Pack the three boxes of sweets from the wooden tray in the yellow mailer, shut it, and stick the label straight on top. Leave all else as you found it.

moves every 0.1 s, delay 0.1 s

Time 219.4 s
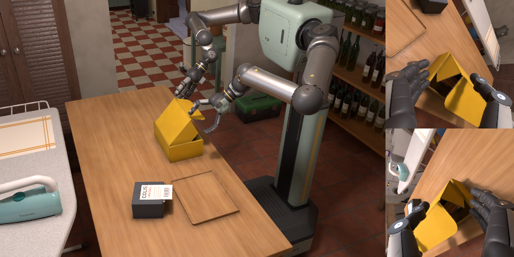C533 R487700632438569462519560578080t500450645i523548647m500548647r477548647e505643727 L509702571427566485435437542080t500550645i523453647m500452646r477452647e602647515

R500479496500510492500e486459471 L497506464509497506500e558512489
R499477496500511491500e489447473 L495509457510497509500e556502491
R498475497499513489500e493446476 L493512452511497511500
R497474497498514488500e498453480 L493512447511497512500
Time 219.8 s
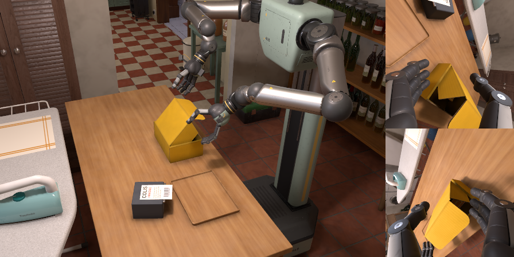C533 R486691630442575470537558573080t500450645i523548647m500548647r477548647e501628719 L507706556422562490439427530080t500550645i523453647m500452646r477452647e620649511

R498475495499514488500e501458482 L493513446512497512500
R502482487499513489500e502464476 L493513447512496512500
R506490477498513489500e504468466 L493515447512496512500
R509495468498513489500e506471459 L493514448511497511500
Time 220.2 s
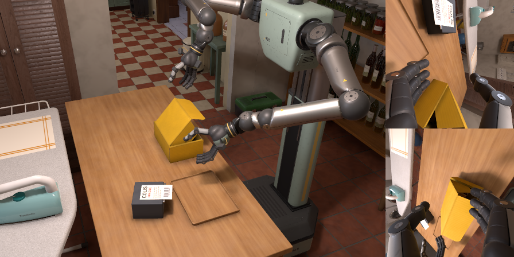C533 R487683624451585479563550559080t500450645i523548647m500548647r477548647e501606706 L503712530412547497453412509080t500550645i523453647m500452646r477452647e634648510

R511498463498513488500e509474455 L494516448510497509500
R511500462498513488500e511478455 L494516450506498506500
R510500464498513489500e513481457 L494517452502499503500
R509500470498511491500e513485465 L494515460
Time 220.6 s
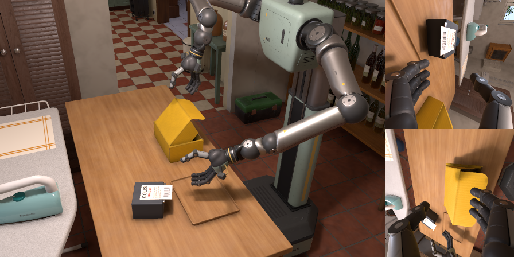C533 R490683609462591485579541545080t500450645i523548647m500548647r477548647e504598691 L500719509408539499461408499080t500550645i523453647m500452646r477452647e633651511

R508499477498508493500e511490473 L495512469
R505498488499504496500e507495484 L497505482
R502499497 L500500494
hold
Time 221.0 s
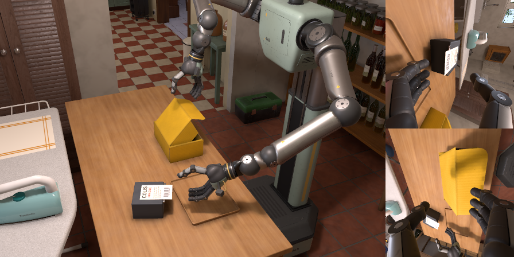C533 R493683600468594488587534536080t500450645i523548647m500548647r477548647e509592680 L498723497408539499461408499080t500550645i523453647m500452646r477452647e629654512

R500499502499500500500
hold
hold
hold
R500499502
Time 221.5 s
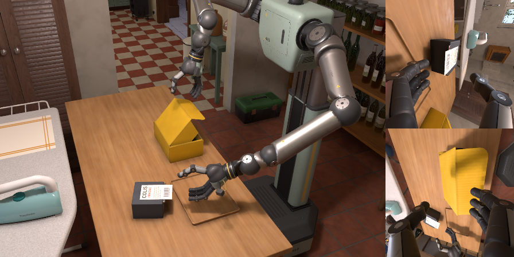C533 R493683600468594487587534536080t500450645i523548647m500548647r477548647e509593680 L498723498408539498461408499080t500550645i523453647m500452646r477452647e629654512

R500499503
hold
hold
hold
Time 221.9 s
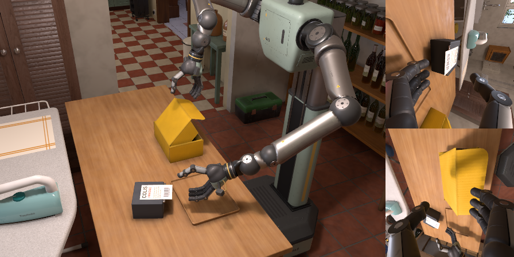C533 R492683601468594487587534536080t500450645i523548647m500548647r477548647e509593680 L498723498408539498461408499080t500550645i523453647m500452646r477452647e629654512

R503509502t500503500i500497500m500497500r500498500 L499501502t500497500i500503500m500503500r500503500
R505519503t500507500i500494500m500494500r500494500 L498503502t500493500i500507500m500507500r500507500
R506528504t500510500i500490500m500490500r500491500 L497504502t500490500i500510500m500510500r500510500
R507532504t500511500i500489500m500489500r500489500 L496504502t500489500i500512500m500512500r500511500
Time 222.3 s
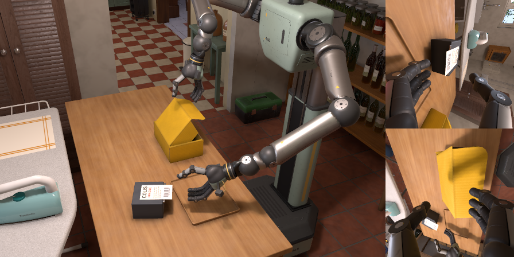C533 R494688601468594487587534536073t500453645i523545647m500545647r477545647e508595679 L497724498408539498461408499073t500547645i523456647m500456646r477455647e628655512

R507532504i500495500m500495500r500495500 L495506502500499500500t500491500i500512500m500512500r500512500
R506530503t500504500i500495500m500495500r500495500 L494508503t500491500i500512500m500512500r500512500
R501527501t500501500i500499500m500499500r500499500 L493508503t500490500i500512500m500512500r500512500
R495524499t500503500i500497500m500497500r500497500 L492507502t500488500i500512500m500512500r500512500
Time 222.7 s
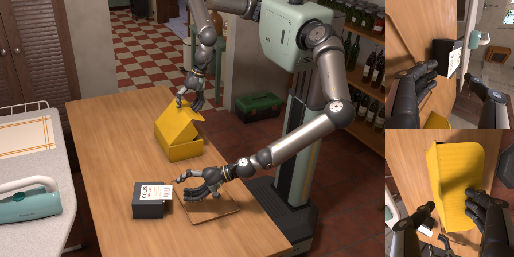C533 R496704602468594487587534536057t500461645i523536647m500536647r477537647e506605677 L494728498408539498461408499047t500535645i523471647m500471647r477470647e624658514

R491522498t500508499i500496499m500495499r500495499e500512492 L492506502500499500500t500489500i500512500m500512500r500512500
R490521497t500512498i500493499m500493499r500493499e500513492 L492505501t500488500i500505500m500505500r500505500
R495522499500500500500t500507498i500495499m500495499r500495499e499516495 L492503501t500490500i500505500m500505500r500505500
R501522502t500498500i500501500m500501500r500501500e499516496 L493502501t500495500i500503500m500503500r500504500
